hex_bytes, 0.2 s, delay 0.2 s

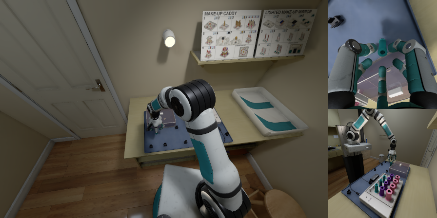R -62 767 460, 0 100 0, -13 0 99, 46, tips 0 -30 147, 30 -10 147, 18 25 147, -18 25 147, -29 -10 147. Base. Camera 868, 0 76 65, 100 0 0

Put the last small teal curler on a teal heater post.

8017F78758097FC81DD1F8008348007D78038017E97E08008217DE80182780F801800800800
